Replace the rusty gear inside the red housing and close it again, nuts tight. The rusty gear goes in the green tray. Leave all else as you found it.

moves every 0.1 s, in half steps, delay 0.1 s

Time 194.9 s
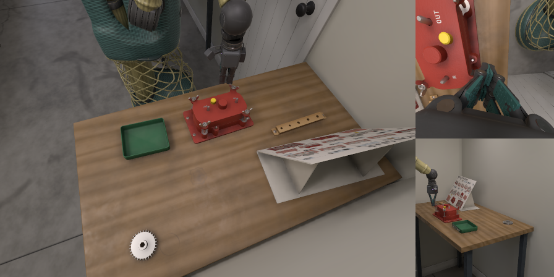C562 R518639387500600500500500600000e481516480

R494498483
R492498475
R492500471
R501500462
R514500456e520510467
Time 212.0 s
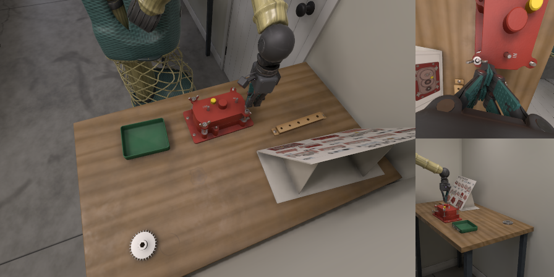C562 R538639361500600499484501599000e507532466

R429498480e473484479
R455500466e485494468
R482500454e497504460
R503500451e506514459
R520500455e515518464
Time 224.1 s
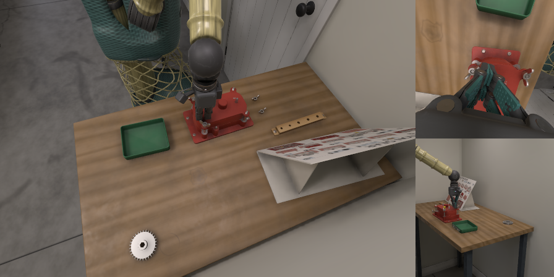C562 R496639346500600499482501598000e488523450

R482500454e494510458
R505500451e506516459
R522500455e515520466
R547500473e524518483
R566498495e533516502
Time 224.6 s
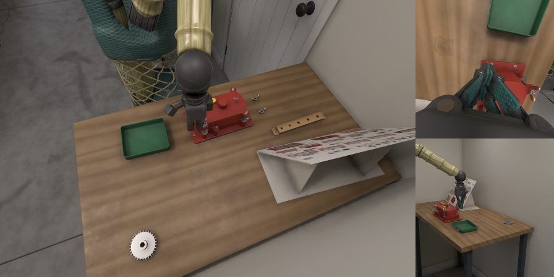C562 R494639334500600500482500598000e488526440

R575498514e534514515
R568498527e532510526
R543498536e519500534
R518498546e505490538
R495498551e493484539
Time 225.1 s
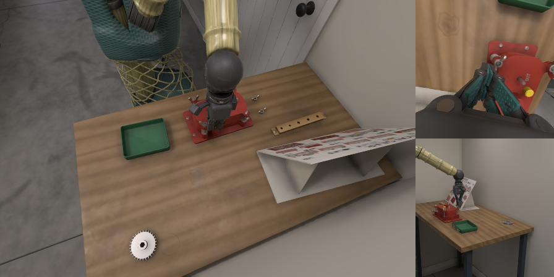C562 R509639339499600499482500598000e495528447

R476498548e485482536
R453496529e476482519
R434498507e468482500
R426498490e466486485
R431498479e468490474
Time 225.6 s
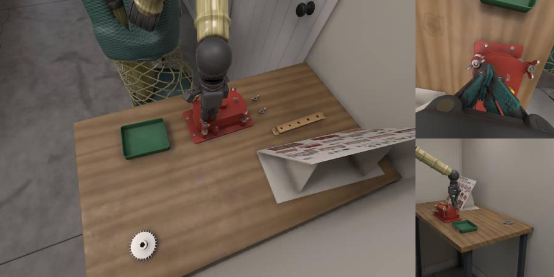C562 R501639347500600499482501598000e490524451

R456498472e482498470
R482500468e496506470
R494500473e501508478
R497500480e502506484
R499500490e503504492
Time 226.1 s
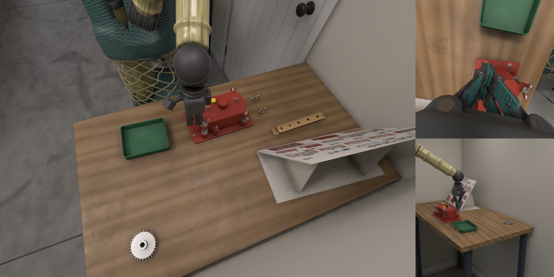C562 R490639339500600500482500598000e485523444

hold
hold
R505498493
R510498484
R513500478
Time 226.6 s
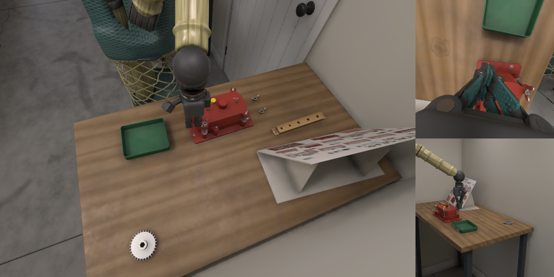C562 R490639338500600500482500598000e485524443

R519500477
R541498486
R563500499e533516504
R574500512e538516515
R570500525e532510524
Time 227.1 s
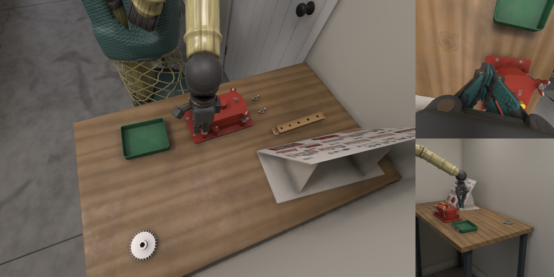C562 R501639334499600500482500598000e492528441

R543496536e519500534
R517496548e505492540
R495498551e494484541
R476498548e485482534
R451496529e476480517
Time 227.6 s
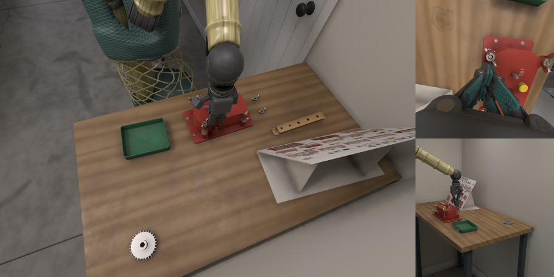C562 R509639343499600499482501598000e494527449

R432498507e470484500
R426500490e468486484
R430498477e468492474
R455498464e481500464
R482500454e494510458
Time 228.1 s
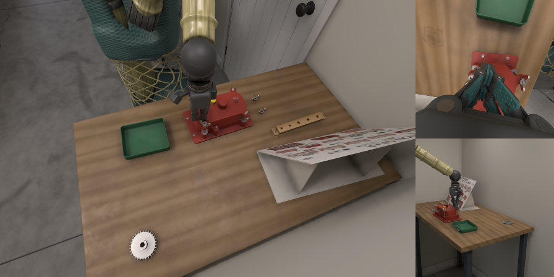C562 R493638345500600500482500598000e486522449

R506500453e507516461
R522500457e515520466
R547500473e526518482
R566498493e532516500
R572498510e534514513
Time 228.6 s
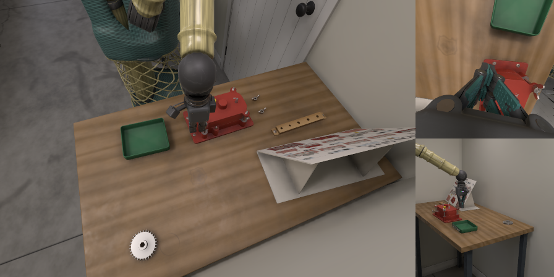C562 R497638334499600500482500598000e489527440

R561496520e529510520
R534484515
R511474507500504498534
R491480507500516498500
R479490511500528500500
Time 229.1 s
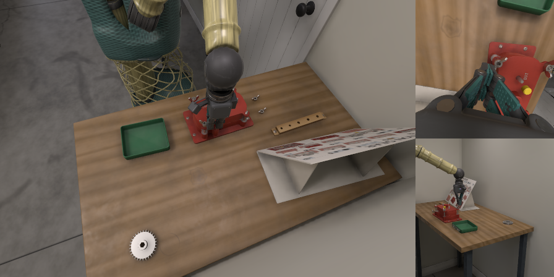C562 R507635336500600500485500599012e493528445

R472496516500536500500e517504522
R468496518500536500500e517504524
R472498516500536500500e521508519
R483498510500532500500e522510513
R493500505500520500500
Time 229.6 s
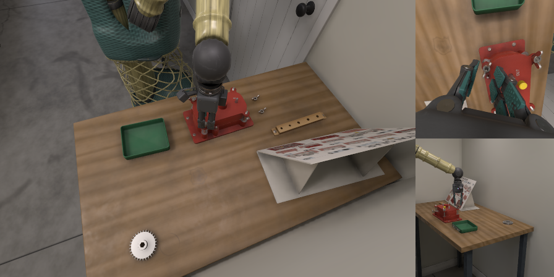C562 R501634340500600500514500599034e497528450

hold
hold
hold
R500510500
R498522500
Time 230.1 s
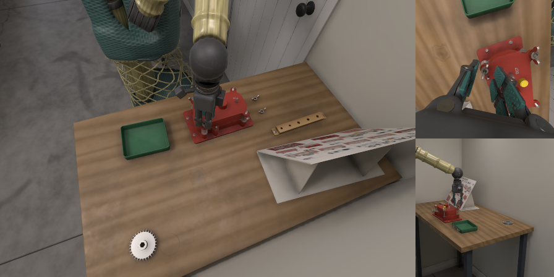C562 R500634340500600500522500597034e499529450

R498528500
R500526500
R500514502
hold
hold
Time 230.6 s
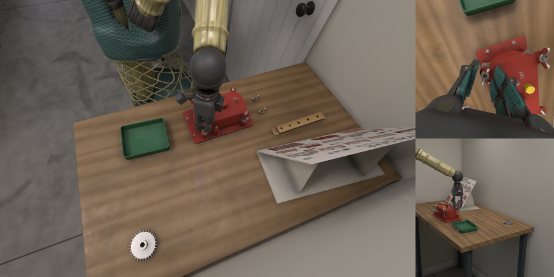C562 R500640340500600500522500597034e499530448

R500498502500500500466
hold
hold
hold
R500498500500496500500
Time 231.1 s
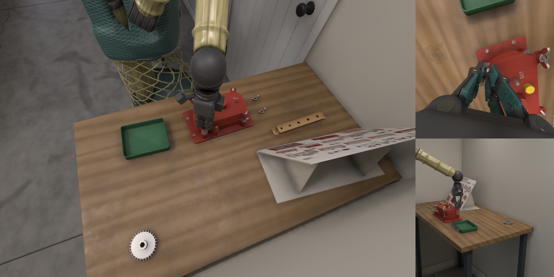C562 R500640340500600500522500597012e499530448

R500498500500478500500e487494496
R500498500500456500500
R500496500500430500500
R500496500500412500500e422464474
R500496500502404500500
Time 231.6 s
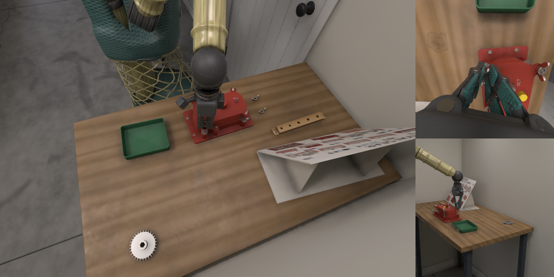C562 R500640340499600500491500600012e492527446

R500494500502402500500e411468466
R500494500502402498500
R502494502502406498500e413480466
R502498502500420500500e455492482
R502498502500440500500e481496493
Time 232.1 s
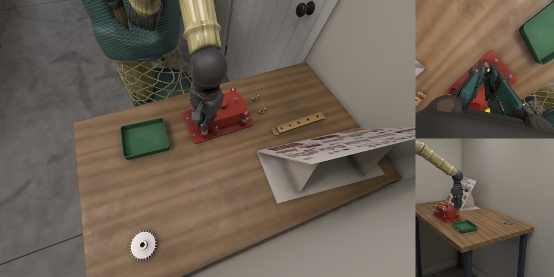C562 R500639340500600500412500548012e467519437

R502498502500468500500
hold
hold
hold
R500486502
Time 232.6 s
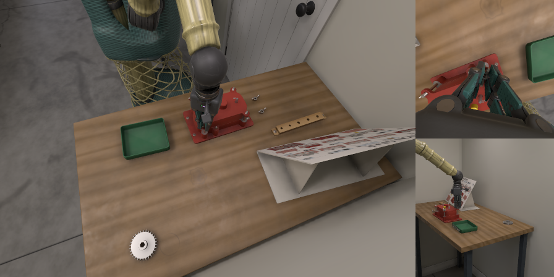C562 R500639340500600500404500529012e466518436

R502472500
R510464497500510500500e527502522
R523466493500520500500e562512528
R541482486500528500500e573520518
R550494481500534500500
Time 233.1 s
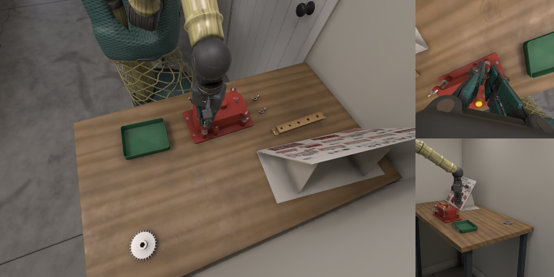C562 R502633339500600500407500536012e471519440

R555500476500538500500
R561500475500538500500
R561500475500538500500e566536493
R554502479498538498500e562536496
R542512484498532498500
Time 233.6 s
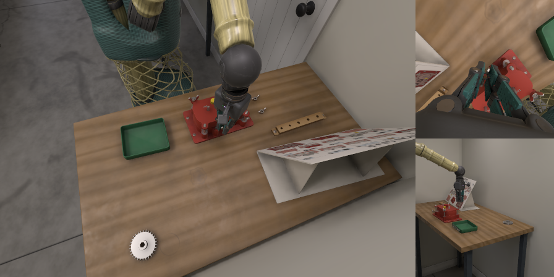C562 R519632332499600500426499568012e493529439

R529526490500524500500
R515554494500514500500
R506580497e521524477
R500594500e521526475
R498592502e518526471
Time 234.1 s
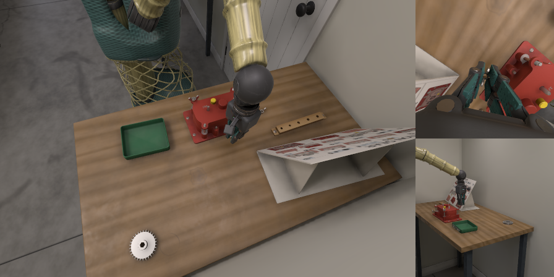C562 R525646330499600500437499578012e500537433

R498576502e515522474
R498554502e509516481
R498530502e505510489
R498512502500500498522e501504496
R500502502e500502500
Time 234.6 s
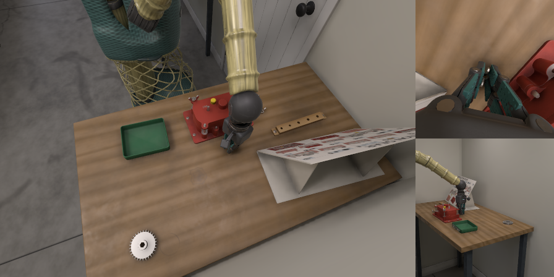C562 R525662330500600500437500578012e503541429

hold
hold
hold
hold
R500484502
R500466502
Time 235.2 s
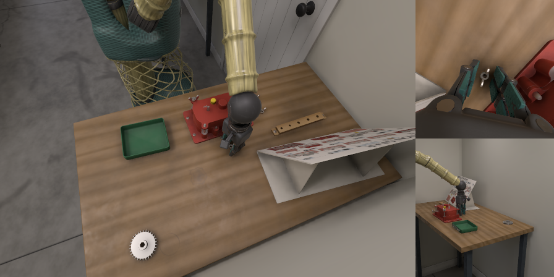C562 R525663330500600500437500578034e503541429

R500438500
R498414500e488474530
R498402502
R501404504
R492424513
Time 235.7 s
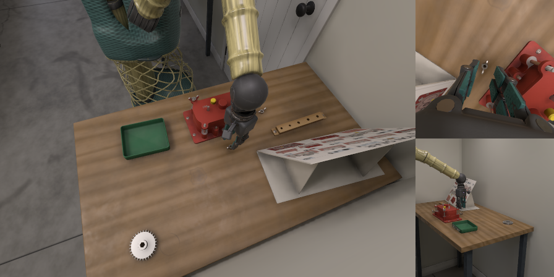C562 R525645330500600500437500578034e499535435

R481452527500498502466e485476538
R465476551500496502500e483472551
R452492573500494500500e472464560
R439500585500494500500e463460568
R436500590500494500500e461460572
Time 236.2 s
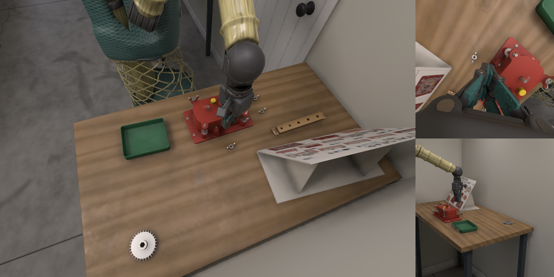C562 R516634343500600500435501576000e491524451

R438502591500494502500e459464572
R438502591502494502500e459468572
R439500587502494502500e482482577
R446500578500494502500e501492579
R463502558500494502500e500496557
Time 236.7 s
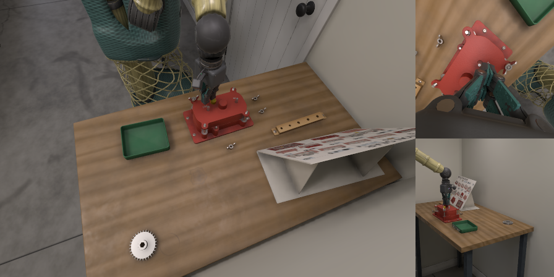C562 R499634366500600499431501572000e483517471

R477502536502494502500e492496529
R486500516e493496511
Re498498502
R500498502500500500500
R500500500
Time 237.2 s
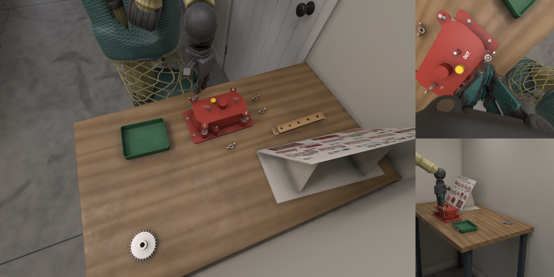C562 R494635373500600500429500570000e482516476

hold
hold
hold
R491502509e518508514
R482506517e532514524
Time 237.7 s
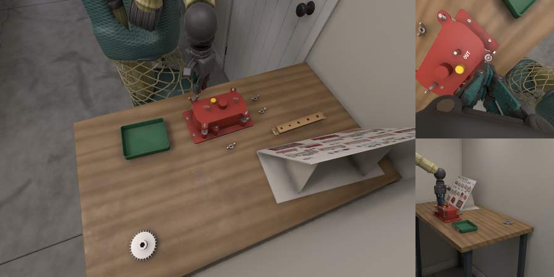C562 R494635373500600500429500570000e481516476

R484518518e524512515
R483528510
R466522489
R449508467
R447498453e483494448
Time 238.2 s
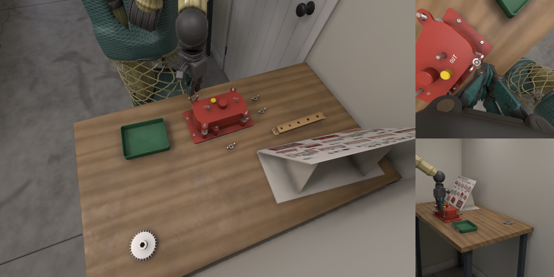C562 R487640374500600500429500570000e485518476

R458498445e492500445
R487500447e501506449
R512500452e511512460
R531500463e521514473
R545500478e526514486
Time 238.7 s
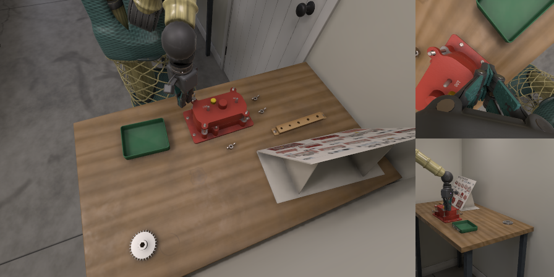C562 R482639361500600500428500570000e482518463

R555498505e528510512
R557498533e525508537
R554498553e519504552
R543498561e512502557
R516498556e499496553
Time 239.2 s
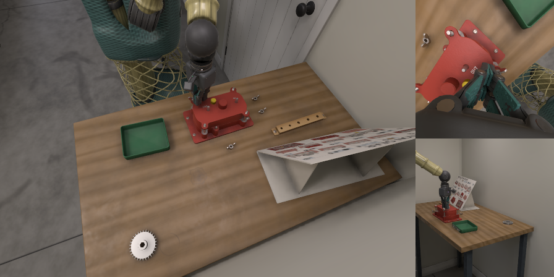C562 R497639366500600500428500570000e489521467

R489498550e488492542
R467498539e478488529
R455498524e476486513
R445498495e476488487
R443500467
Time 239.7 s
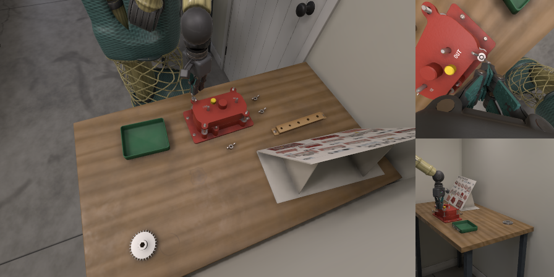C562 R491639376500600499428501570000e486518478

R447500449
R456500441
R485500448e503506449
R512498454e519514463
R533498463
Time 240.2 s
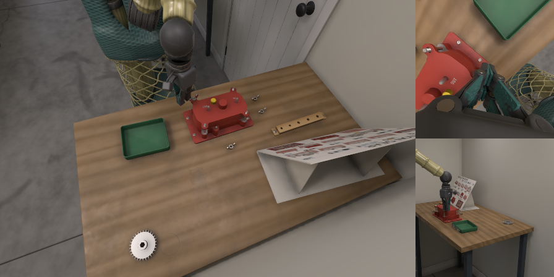C562 R481639363500600500428500570000e481517464

R545500476
R553500505
R557498535e527508537
R556496555e526506555
R543498561e516504558
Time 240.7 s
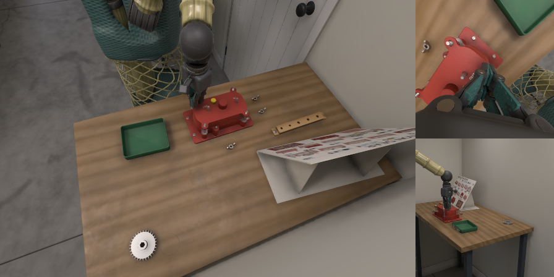C562 R494639363499600500429500570000e487520464

R514500555
R486500548
R469498539
R455498526e478488517
R445498497e481490491
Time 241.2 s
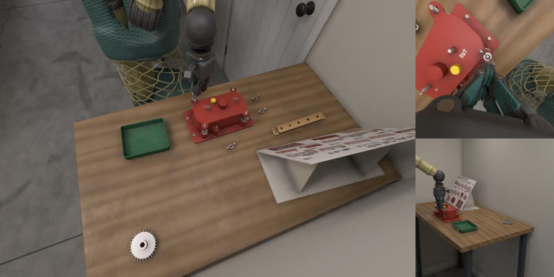C562 R493639376500600499428500570000e486519477

R443498467e479490463
R445500449e480494446
R456500441e488500441
R485500448
R512498452
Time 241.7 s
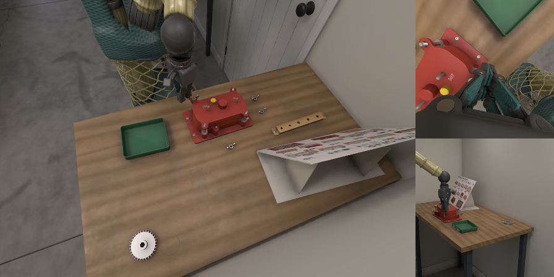C562 R480639365500600500429500570000e481517468

R533500463
R545500476
R546500500e529512508
R541498521
R534498526
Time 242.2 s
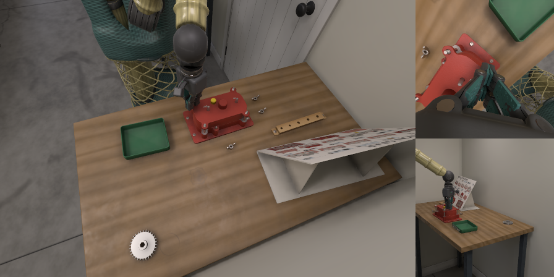C562 R490639359500600500429500570000e485520461

R523498519
R511500509
hold
hold
hold
R506498511
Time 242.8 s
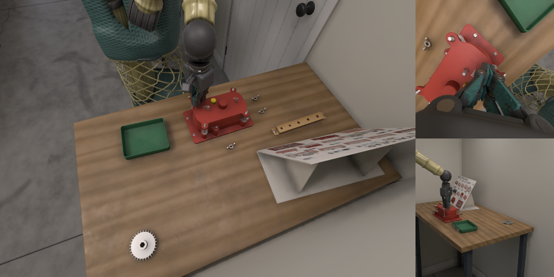C562 R494639363500600500429500570000e487520465

R513498522
R520498532e512504531
R521500535
R506500542
R484498545
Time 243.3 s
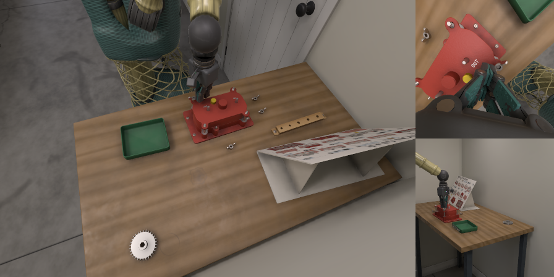C562 R498639368500600500429500570000e489520471

R465496539e482490531
R455498524e482490517
R447500495e478490489
R443500467e477492463
R445498449e480494446
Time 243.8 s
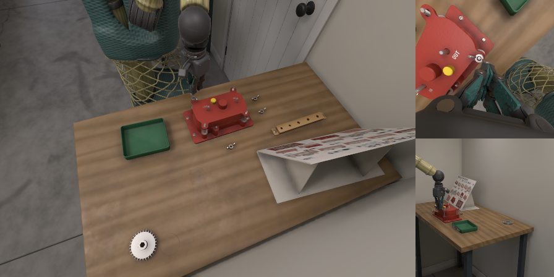C562 R488639374500600500428500570000e482517474

R456498441e488498441
R484500446e501506447
R514500452
R533500463
R545500478
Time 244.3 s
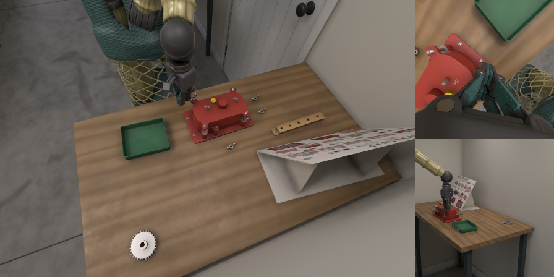C562 R483638360500600500428500570000e482518461

R553500507e530512512
R557498535e529508538
R554496553e521504554
R542498559e514502557
R516498554e501498550
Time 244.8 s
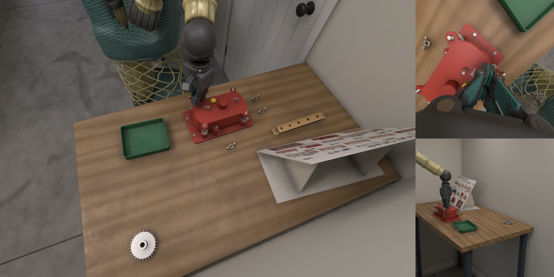C562 R496638366499600500429500570000e489520471

R489498550
R467498539
R455498528
R461498507e484492502
R473498492
